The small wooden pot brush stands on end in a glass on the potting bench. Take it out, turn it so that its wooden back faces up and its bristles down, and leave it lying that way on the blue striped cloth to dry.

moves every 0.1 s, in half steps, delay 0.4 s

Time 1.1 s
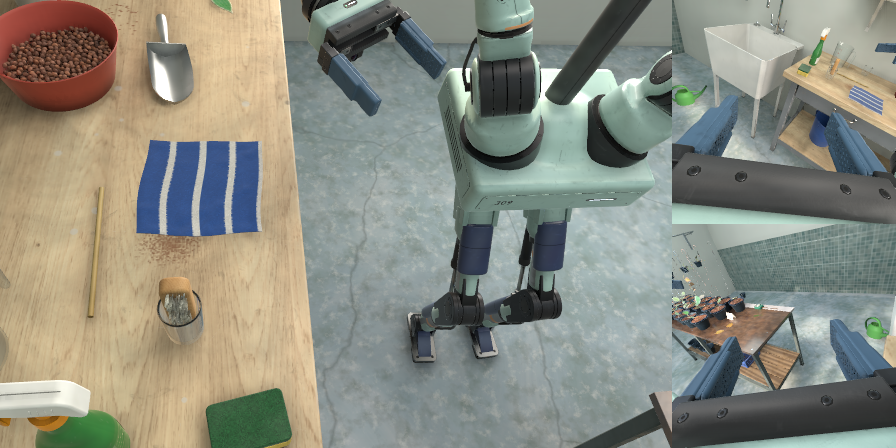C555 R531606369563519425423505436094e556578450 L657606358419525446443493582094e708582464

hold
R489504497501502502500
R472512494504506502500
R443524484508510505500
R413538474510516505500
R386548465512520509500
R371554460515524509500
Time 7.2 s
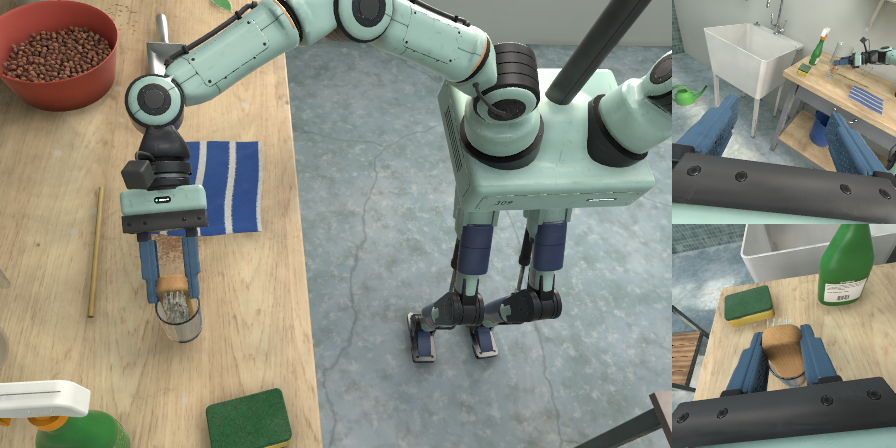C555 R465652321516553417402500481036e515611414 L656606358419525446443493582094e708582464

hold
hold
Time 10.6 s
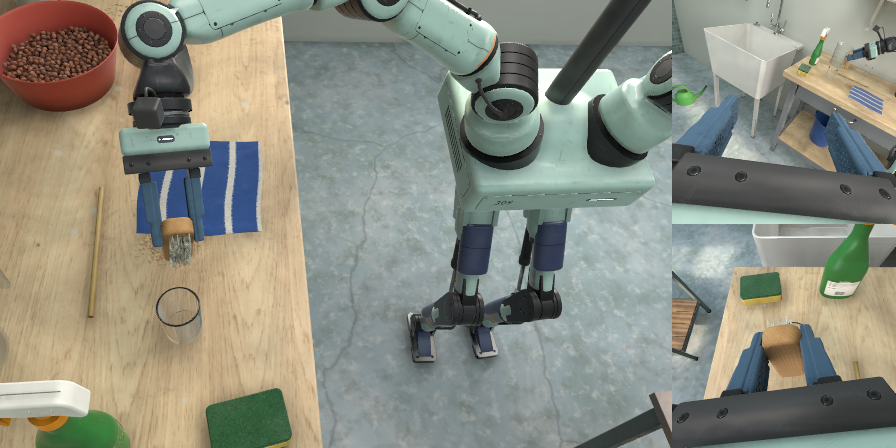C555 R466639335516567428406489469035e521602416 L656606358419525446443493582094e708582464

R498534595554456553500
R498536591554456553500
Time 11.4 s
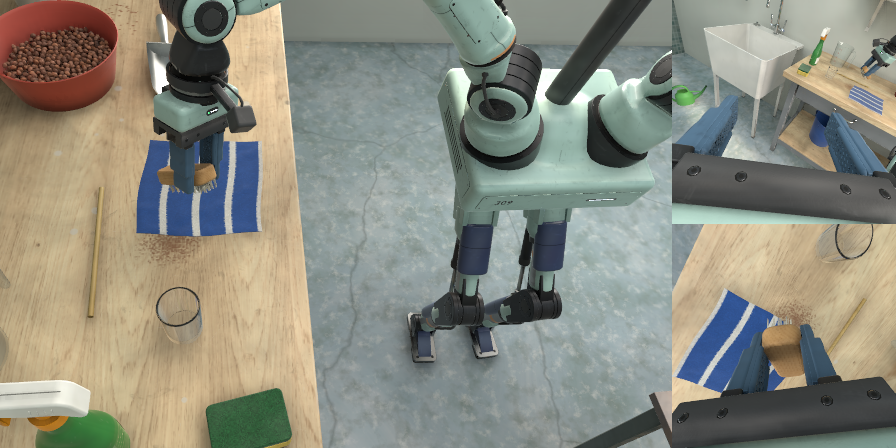C555 R467647362493596474439476425035e535587417 L656606358419525446443493582094e708582464

R497590563536472534500
R501592547524480523500
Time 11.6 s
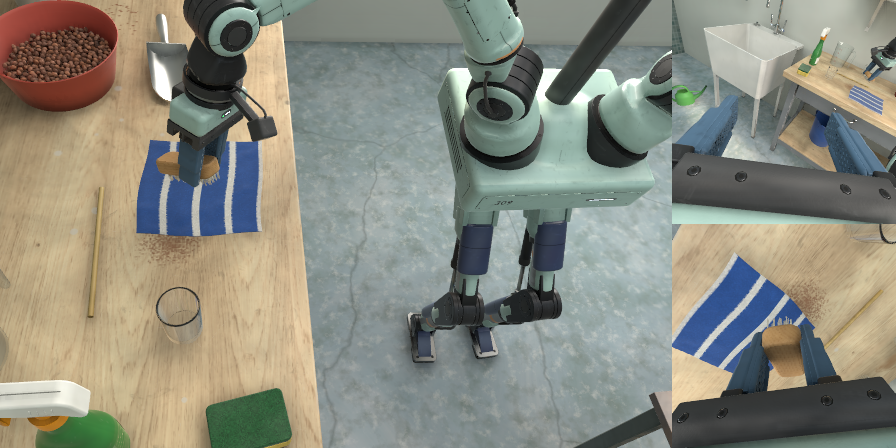C555 R466651370479597489454481413035e542583415 L656606358419525446443493582094e708582464

R502580527
R503564512
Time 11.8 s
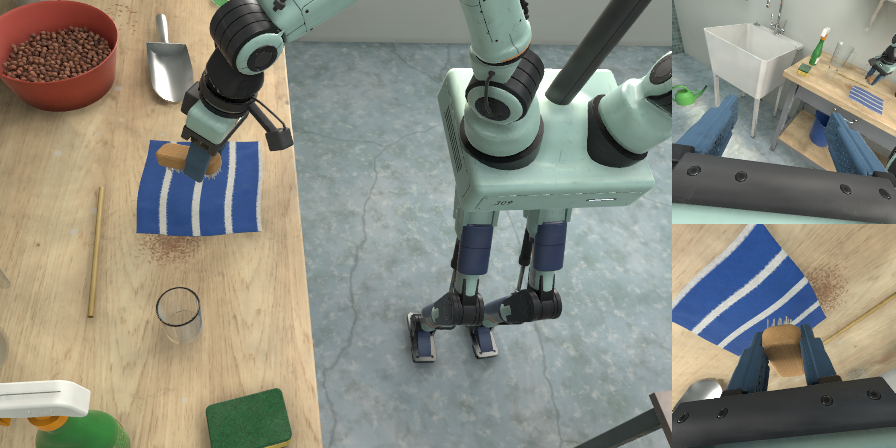C555 R465655376467594500467488407035e548580412 L657606358419525446443493582094e708582464

R503540505
R501520502
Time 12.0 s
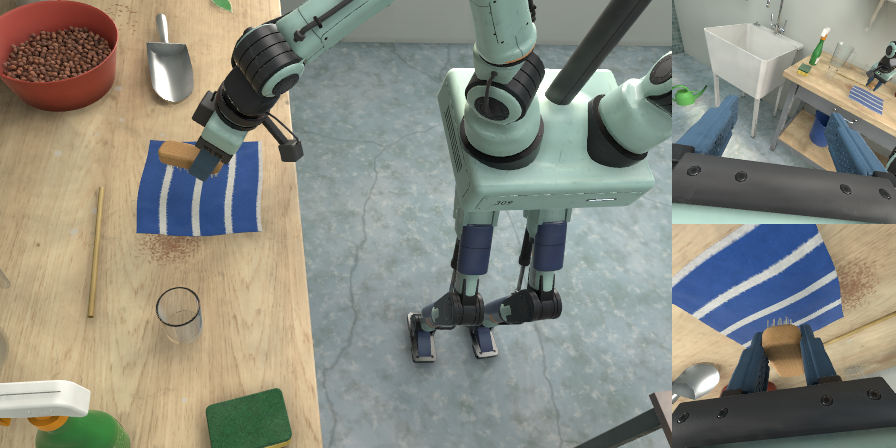C555 R465661382456590507476496403035e551578410 L657606358419525446443493582094e708582464

hold
hold
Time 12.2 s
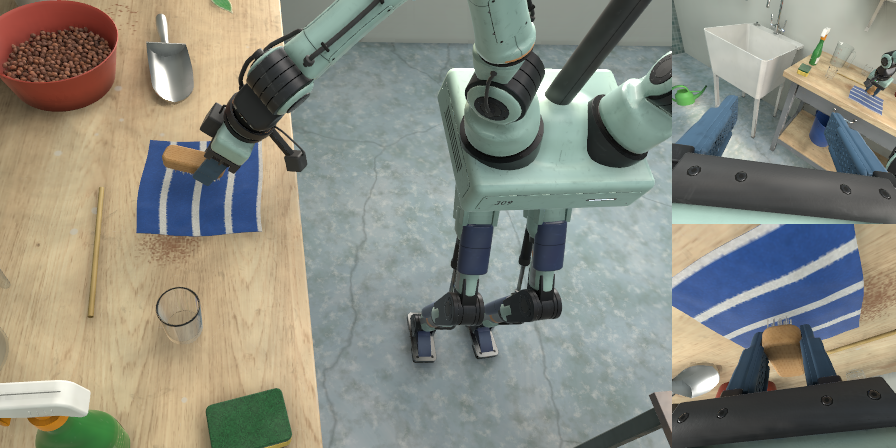C555 R465668384452587509480500402035e549579411 L657606358419525446443493582094e708582464

R500500500
hold
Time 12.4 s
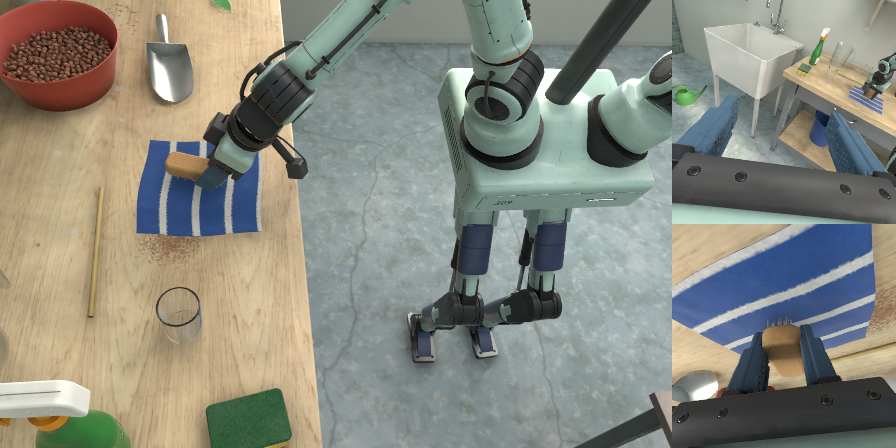C555 R465672385452587510481500402035e547580412 L656606358419525446443493582094e708582464

R500502500
R500506500
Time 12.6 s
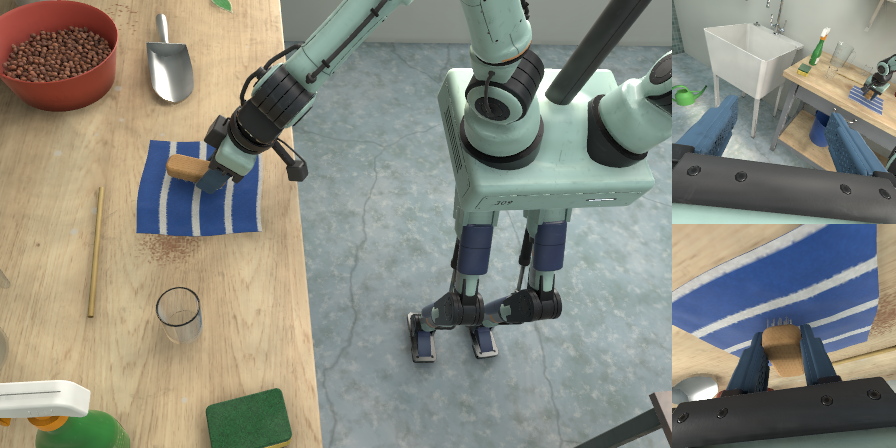C555 R465673385452587509481500402035e547580412 L656606358419525446443493582094e708582464

R500510500
R500514500
